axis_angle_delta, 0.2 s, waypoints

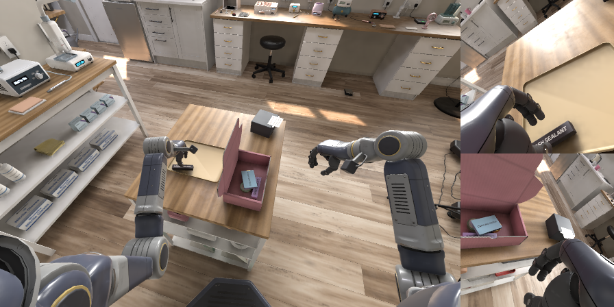R 492 -264 1004, 0 0 -100, 82 58 0, 24, tips 15 27 124, 24 66 126, 6 67 125, -10 40 66, -21 39 60. L 594 245 870, 0 0 -100, -100 -4 0, 32, tips 15 -23 125, 24 -71 126, 6 -70 125, -10 -40 67, -21 -39 60. Base. Head 4 50. Camera 111 5 1510, 64 5 -77, 7 -100 0

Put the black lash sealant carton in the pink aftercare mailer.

right position: 0.0 0.0 0.0; gripper: 2.4; thumb: 0.0 0.0 0.0; index: 0.0 0.0 0.0; middle: 0.0 0.0 0.0; ring: 0.0 0.0 -0.1; little: 0.0 0.0 0.0
left position: 0.0 0.0 -1.0; rotation: -0.83 0.05 -0.56 0.1; gripper: 3.2; thumb: 0.0 0.0 0.0; index: 0.0 0.0 0.0; middle: 0.0 0.0 0.0; ring: 0.0 0.0 0.0; little: 0.0 0.0 -0.1
base: 0.0 0.0 0.0
head: -0.1 0.0
